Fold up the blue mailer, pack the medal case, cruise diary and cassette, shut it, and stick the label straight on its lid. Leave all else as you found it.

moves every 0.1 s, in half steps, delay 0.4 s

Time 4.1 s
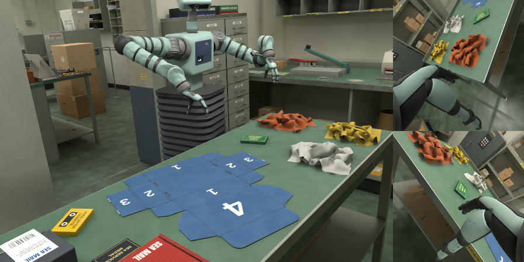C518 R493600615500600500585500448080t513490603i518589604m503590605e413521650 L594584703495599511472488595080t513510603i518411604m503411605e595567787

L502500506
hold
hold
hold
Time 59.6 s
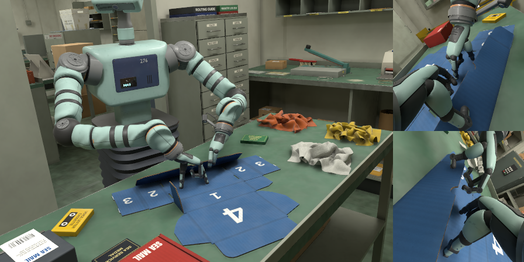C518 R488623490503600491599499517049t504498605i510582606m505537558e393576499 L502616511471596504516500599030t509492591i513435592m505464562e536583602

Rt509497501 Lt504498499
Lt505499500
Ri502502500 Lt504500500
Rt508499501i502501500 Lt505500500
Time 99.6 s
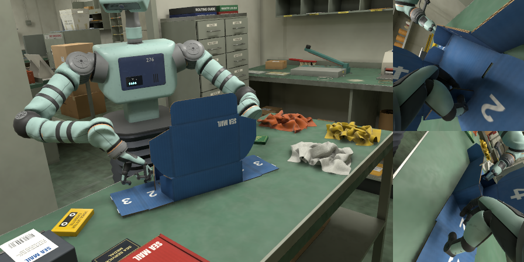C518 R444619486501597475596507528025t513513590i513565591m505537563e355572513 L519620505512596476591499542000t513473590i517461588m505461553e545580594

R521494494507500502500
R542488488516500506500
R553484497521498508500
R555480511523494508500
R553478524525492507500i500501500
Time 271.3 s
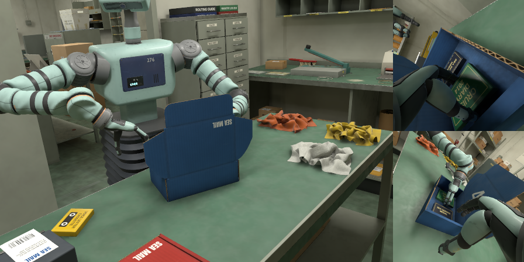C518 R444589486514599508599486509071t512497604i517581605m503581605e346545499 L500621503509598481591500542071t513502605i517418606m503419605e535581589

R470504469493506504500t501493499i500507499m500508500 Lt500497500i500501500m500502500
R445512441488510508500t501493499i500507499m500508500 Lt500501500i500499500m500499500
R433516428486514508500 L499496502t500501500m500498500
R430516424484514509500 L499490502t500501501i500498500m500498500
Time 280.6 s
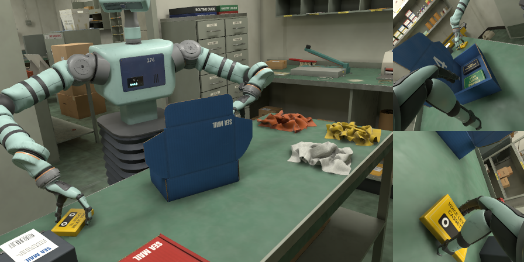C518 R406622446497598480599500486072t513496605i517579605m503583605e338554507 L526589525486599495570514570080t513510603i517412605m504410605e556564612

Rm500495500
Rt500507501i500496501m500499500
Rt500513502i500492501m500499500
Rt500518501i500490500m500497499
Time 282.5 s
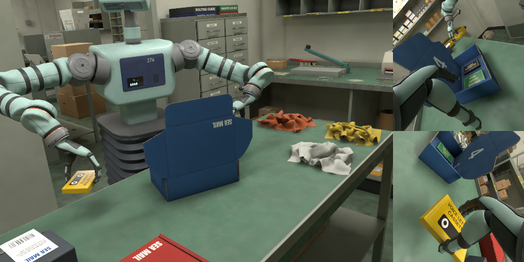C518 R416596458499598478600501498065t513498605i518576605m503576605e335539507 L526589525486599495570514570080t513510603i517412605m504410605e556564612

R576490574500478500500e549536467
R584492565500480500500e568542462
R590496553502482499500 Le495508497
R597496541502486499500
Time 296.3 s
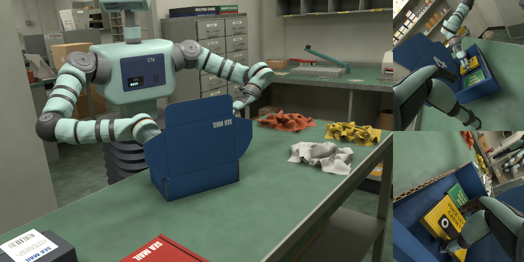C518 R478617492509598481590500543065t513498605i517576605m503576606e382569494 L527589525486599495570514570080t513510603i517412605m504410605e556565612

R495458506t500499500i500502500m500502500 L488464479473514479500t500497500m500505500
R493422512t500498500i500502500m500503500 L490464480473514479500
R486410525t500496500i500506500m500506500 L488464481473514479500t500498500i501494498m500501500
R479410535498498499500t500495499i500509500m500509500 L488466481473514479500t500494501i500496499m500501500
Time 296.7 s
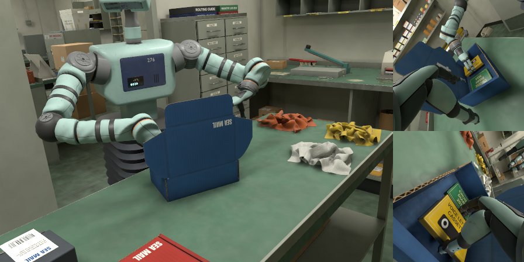C518 R478617492509598481590500543067t513497604i517576605m503576606e382569494 L525584521496598482577515562072t513503604i517419607m504417605e556565610

R473414529491492492500t500498500 L490466480473516479500t499500500i500494498
R467420514484486488500 L489466478474516481500t500501500i500498499
R467432495480484483500 L489466478474516481500i500499499
R471442479478484481500 L493468475474518481500i500499499
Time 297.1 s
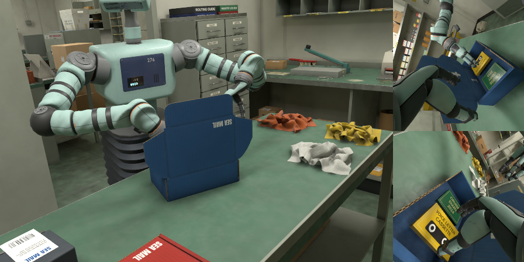C518 R477604495509598481590500543073t513494604i517579605m503580606e380562491 L524577515509592462585513551066t513500604i517420607m504421605e555565607

R472446467474488483500 L501474466477522486500i500498498
R471444458472492481500e453486511 L511482457485528490500i501497498
R472440448472498481500e456488513 L520490453493534496500t500498500i501493498m500501500
R476440438472500483500 L524496453499534502500t500493500i500496499m500503500
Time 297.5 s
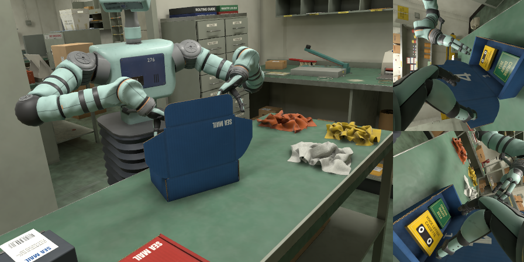C518 R471586497520594471586497551080t513492604i517587605m503587606e371554490 L522569509516581443592508537065t513499605i517420607m504422605e553566604

R486450431477494486500 L515498473501520502500t500487500i500501500m500505500
R498462428484484488500 L504496493t500502500i500496499m500499500
R508476435491474492500 Lt500506500i500497498
R514490448499470496500 Li500496498
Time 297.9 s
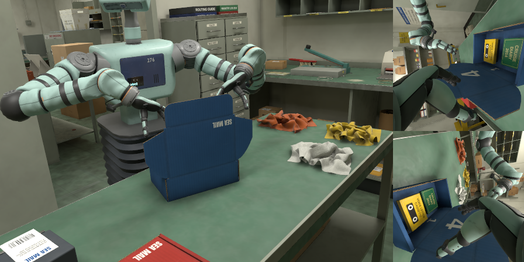C518 R465574487535582454582496557080t513492604i517587605m503587606e360550492 L524565500508572431599504516065t513499605i518421607m504422605e551565595

R513496471499480498500 Li500498499
hold
hold
Lt500498500i500493498m500501500
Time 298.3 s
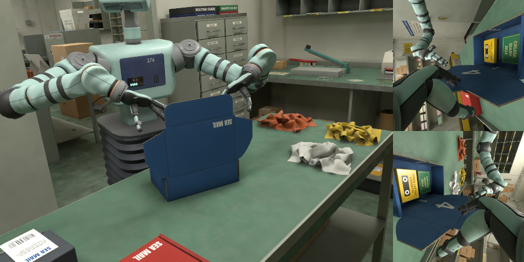C518 R465565471548572450575496566080t513492604i517587605m503587606e359548492 L526565496501572431600505507062t513495605i518419607m504423605e549563591

Lt500493500i500497499m500503500
L499498502t500487500i500501500m500505500
Lt500487500i500505501
R501498504 L499500502t500506500i500500499m500498500
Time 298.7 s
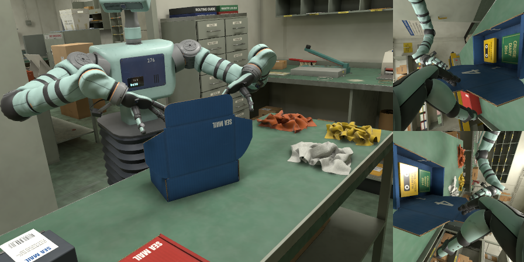C518 R467565467553572455568496573080t513492604i517587605m503587606e362550491 L526565496502572431600505507065t513499605i517421607m504422605e549563591

Li501497498
L499496504i501498498
Li501496498
hold
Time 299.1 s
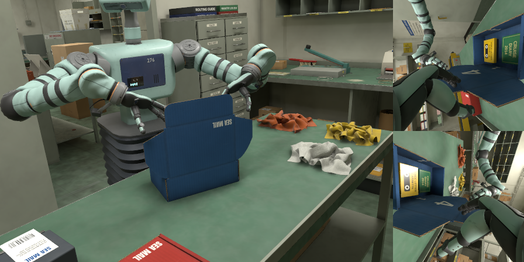C518 R466565468553572455568496573080t513492604i517587605m503587606e362550491 L526565496502572431600505507051t513489605i517423608m504426605e549563591

R499508502502498499500t500506500i500496500m500496499 L501508502500504500500i500498498
R500526500502492499500 L502526501501510502500
R502540499502488499500t500506500i500496500m500495500 L502540499501512502500
R502548499502490499500t500504500i500496500m500494500 L499550498501510502500
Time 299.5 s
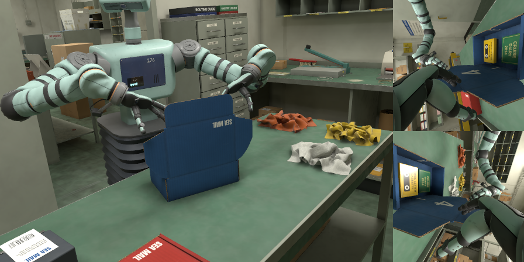C518 R467565468553572455568496573080t513492604i517587605m503587606e362550491 L526565496502572431600505507063t513499605i518424607m504422605e549563591

R501540504501500498500t500505501m500497501 L498540501499500502500
R500518508499518498500t500516501i500490501m500494500 L493516506496482501500
R500500513497528497500t500502500i500499500m500499500 L490500509496472499500
R501498516497532497500t501509500i500495501m500496500 L491498511496470501500e495528524
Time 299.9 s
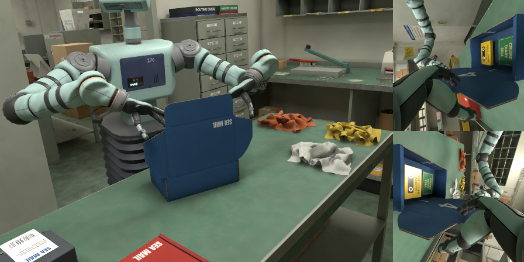C518 R467571468555572459565494576072t513498604i517582605m503583605e363554492 L526571496497572431600505501064t513499605i518422605m504422605e548566591

R503498516497532497500t501510500i500495500m500495500 L490498509496468501500
R504498513499532498500t501507500i500497500m499497500 L490498507498466501500t502499500
R504498515502534499500i500498500m499496500 L488498508499466502500
R504498515500534500500t502500500i500502500 L486498508499466502500t503498500m499499500
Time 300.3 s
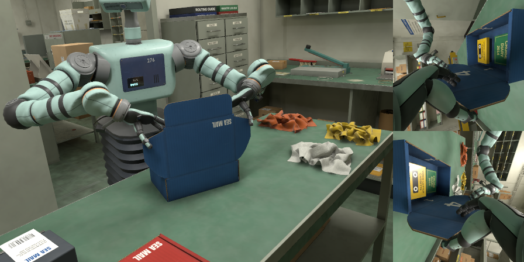C518 R467577468552571453572493569059t512506605i517575606m504580605e361557494 L525577496503571430599506511066t512500604i518422605m504422605e547571594

R504498515499534498500t502499500m499498500 L486498508501468502500
R504498515501534498500t502498500i500503499 L488498508501468502500m498498500
R507498517502534499500t502497500m499500500 L483498505501468502500t503499500
R512496519504532501500 L476498503501468502500m498498501
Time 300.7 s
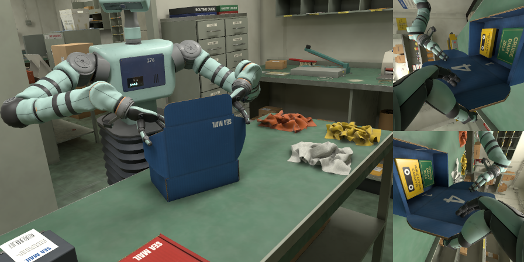C518 R467577471540571441587493550053t511509605i517572606m504577605e359556494 L523577497520570432593507535065t511500604i518422605m504423605e546576599

R516496520504530501500t502498500i500502500 L473498501503470503500t504499500e471520477
R517498522504530501500m500502500 L471498502504470505500
R522498527504524499500 L466498499503476503500t503499501
R532496532502512499500t502500500 L457496494501488502500m499496501
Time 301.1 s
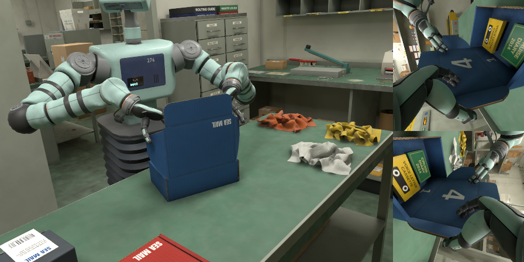C518 R468577474524571434596492527055t511507605i517575605m504574605e364562494 L521577499535571439582508557064t511499604i518422605m504423605e544578599

R539496533500498500500t502497500i500501500m500502500 L451498489500502500500m499496500
R539498526496484501500t502496500m500502500 L455498488499516496500m500497500
R517498514496484501500t502497500 L479498498497516497500
R476496497500498500500t503500501 L519496515498502501500m501501499
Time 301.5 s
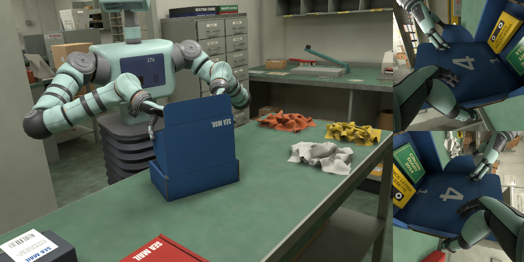C518 R471577478510573433599491506059t511504604i517577605m503575605e375567494 L515577499545573449568509573064t513499604i518422605m503423606e538582594

R456498484500498500500 L540498524500502500500m501502499
R461498480498484501500t502502501 L540498517499516498500t500497500
R469498480496474499500t502503500 L536498510497526497500
R472500477496470499500t501503500 L537498506497530497500t499499500
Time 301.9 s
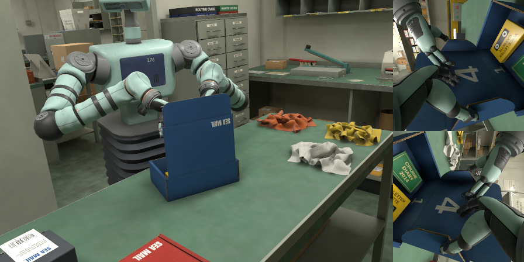C518 R478577483515572432599492512067t511498604i517578605m503577605e381568493 L507577497543572445573509568068t514501605i518422605m502419606e536582591

R480498483496478499500 L528498504498522499500
R490496493498490501500t499501500 L514496504498510499500t499501500
Rt499500500 Lt499501500
hold
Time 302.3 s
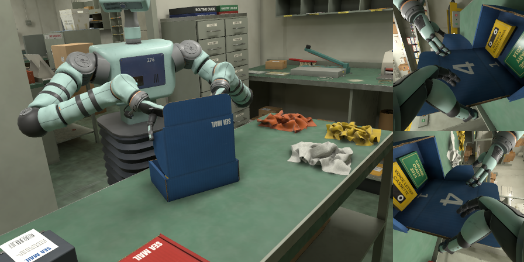C518 R470577479522571433597492523066t514499605i517578605m503578605e368564494 L515577500538571440579508560064t514498605i518422605m503421605e543580598

hold
R488460495516502497500t499494500i500506500m500506501 L512460507508498514500t499506499i500495500m500495500
R473428485529504494500t499489499i500509500m500512501 L528428511516496527500t500511498i500492500m500489500e529446483
R467440480536506494500m500511500e472450498 L536438510519494530500
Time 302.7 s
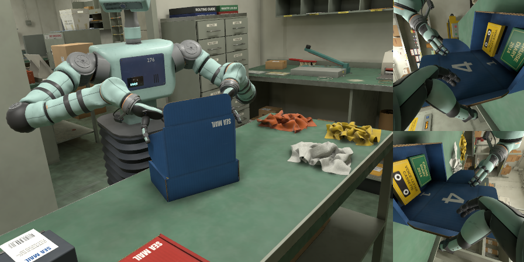C518 R468577476529570435594492533064t514501605i517578605m503578605e362560495 L519577501532570436585508551065t513499605i518422605m503421605e546577602

R469466478536506494500i500506499 L538466510520494532500t500507499i500495499
R470482475536504494500 L540484509518496532500i500497499m500498500
R470492475536504494500 L540492507517496530500
R475496478536506494500 L535496505519494530500i500498500
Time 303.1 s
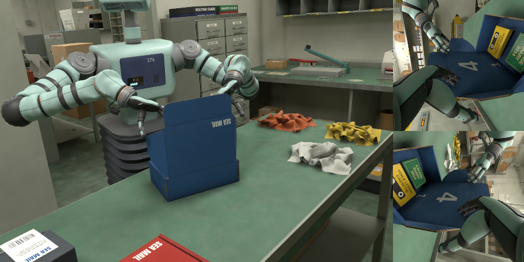C518 R465569475529576442594487530075t513496605i517583605m503583606e359553493 L522569502525576441584514553074t513504604i518417605m503417605e549571600

R480500481536506494500 L530498502520494532500
R489502482536506494500 L522500498518496532500
R496502485536504494500 L515504494519496530500
R500504485536504494500 L510506491519494530500
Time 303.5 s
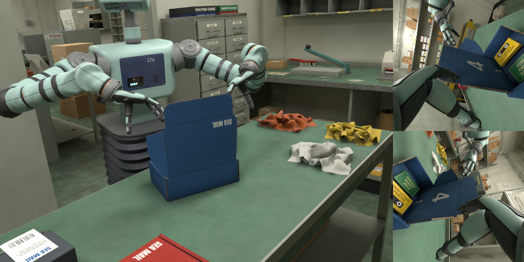C518 R459565471531587462595476523080t512490603i517588604m503590605e354548495 L529565504509587451578524558080t513511603i518412604m503411605e553565600

R502506487536506494500 L509506489519494530500
R504506486536506494500 L509504489517494530500
R505506488534504494500 L507506490517496530500
R510510493534504494500 L500510487517496530500
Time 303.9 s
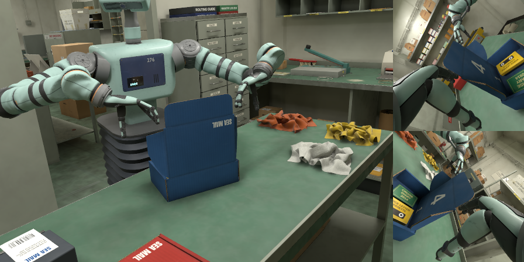C518 R455566466535593489594466509080t512490603i517588604m503590605e353548495 L535566503486593467567534566080t513511603i518411604m503410605e553562598

R521518500534506494500 L487516485517494529500
R545530520524504495500 L457532479512496519500
R563538536512502499500 L433538476507498510500
R543524527 L452524487504498505500
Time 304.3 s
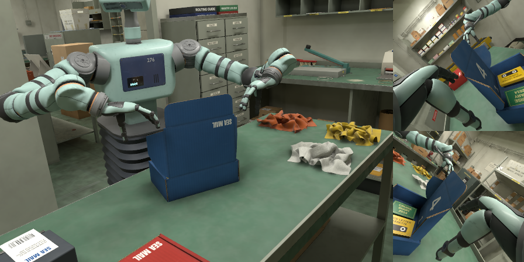C518 R457568463539591514592461496080t512490603i517588605m503590605e357552494 L536568501465591479556538574080t513511603i518411604m503410605e552560593

R514506513 L483506499
hold
hold
hold
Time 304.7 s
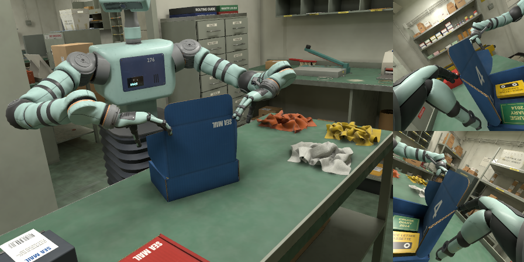C518 R466575467542586529591461486080t512490603i517588605m503590605e365558493 L527575496451586487547539579080t513511603i518411604m503410605e547564588

hold
L501496502
L501496502
hold
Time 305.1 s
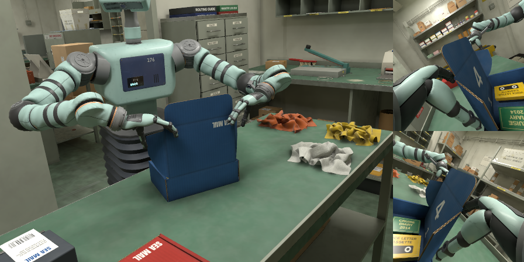C518 R468576469542586529591461486080t512490603i517588605m503590605e366559493 L525576495450586487547539579080t513511603i518411604m503410605e546565588

hold
R510500507506508500500 L487500498503492503500
R523504514513516500500 L475504493509484508500
R525502522510514499500 L470502496507486508500
R524498524506510498500 L467500501504490505500
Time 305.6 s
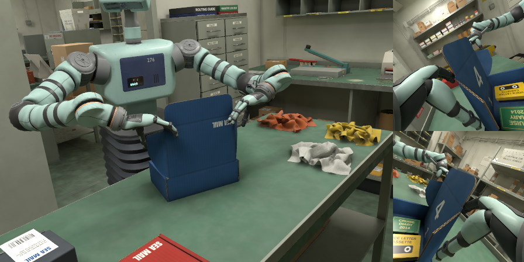C518 R468576468542586529591461486080t512490603i517588605m503590605e366559493 L525576495450586487547539579080t513511603i518411604m503410605e546565587

R524498526504508499500t501500500 L465498502501492504500
R521498529501506498500 L465498502499494504500
R507502531494498493500 L473502514489502499500t501498501
R493504533485490490500 L479504527479510493500
